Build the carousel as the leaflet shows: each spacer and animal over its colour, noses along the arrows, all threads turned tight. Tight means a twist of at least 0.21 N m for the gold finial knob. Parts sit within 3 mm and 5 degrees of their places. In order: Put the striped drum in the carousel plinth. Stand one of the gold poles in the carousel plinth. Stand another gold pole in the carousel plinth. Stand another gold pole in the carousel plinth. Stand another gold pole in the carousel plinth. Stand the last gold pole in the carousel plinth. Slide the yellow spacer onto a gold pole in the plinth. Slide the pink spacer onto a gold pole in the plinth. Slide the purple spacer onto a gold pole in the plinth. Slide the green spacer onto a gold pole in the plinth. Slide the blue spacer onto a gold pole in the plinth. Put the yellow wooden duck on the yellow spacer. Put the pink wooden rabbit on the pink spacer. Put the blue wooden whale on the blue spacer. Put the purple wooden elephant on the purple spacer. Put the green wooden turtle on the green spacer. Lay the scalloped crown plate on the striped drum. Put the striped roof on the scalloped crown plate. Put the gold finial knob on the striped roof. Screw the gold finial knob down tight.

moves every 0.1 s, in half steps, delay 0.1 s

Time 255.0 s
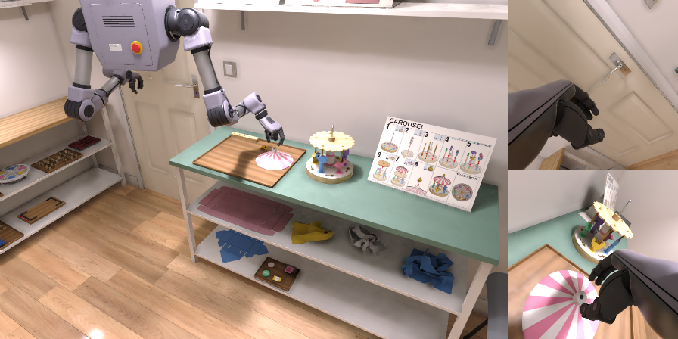C531 R518692633500600500586500448044t515518624i523576626m505576625r489540566l473538559e461629573 L336644710498593538463534414025t515473624i522433625m505433625r489460566l473463559e311626595

R502530502
R500536502
R500534502
R500528502
R500522500t500502500i500497500m500498500
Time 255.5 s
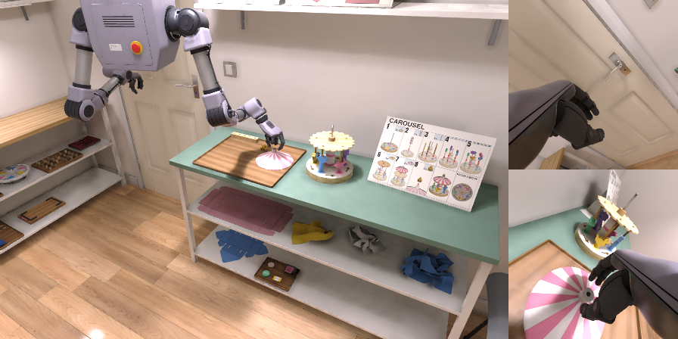C531 R518699633500600500585500448044t515518624i523576626m505576625r489540566l473538559e459630576 L336644710498593538463534414025t515473624i522433625m505433625r489460566l473463559e311626595

R500512500t500505500i499494500m500495500
Rm500495500
Rt500504500i499494500m500495500
Rt500503500i499494500m500495500
Rt500503500i499494500m500495500
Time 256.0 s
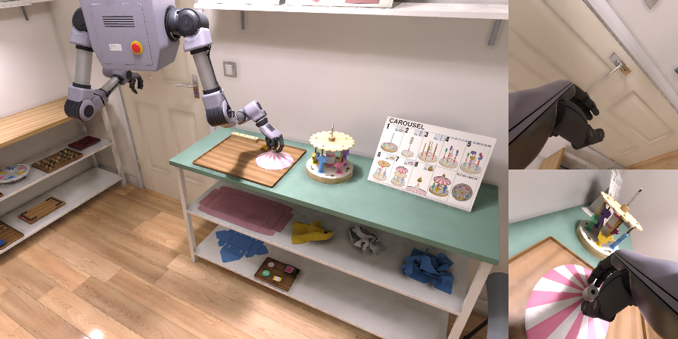C531 R518702633500600500585500448034t515522624i523570626m505571625r489540566l473538559e459630577 L336644710498593538463534414025t515473624i522433625m505433625r489460566l473463559e311626595

Rt500503500i499493500m500495500
Rt500504500i499493500m500495500
Rt500504500i499493499m500495500
Rt500504500i499493499m500495500
Rt500499500i500498499m500495500
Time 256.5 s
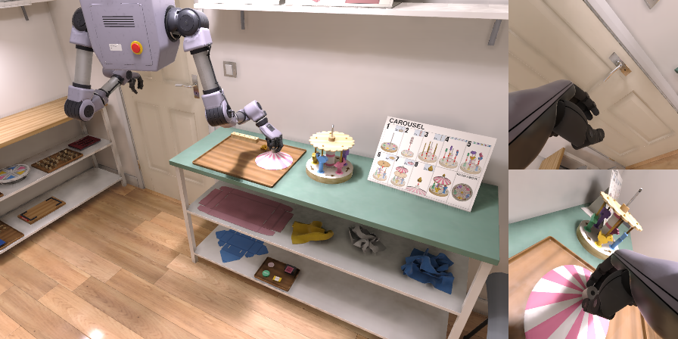C531 R518702633500600500585500448021t515526624i522561626m505563625r489540566l473538559e459630577 L336644710498593538463534414025t515473624i522433625m505433625r489460566l473463559e311626595

Rm500495500
Rt501509498i500495498m500497498
Rt502523494i499490497m500493496r500500497l500500498
R500498500t502528491i499488496m500491495
R504484498i499487496m500490495r500500497l500500497
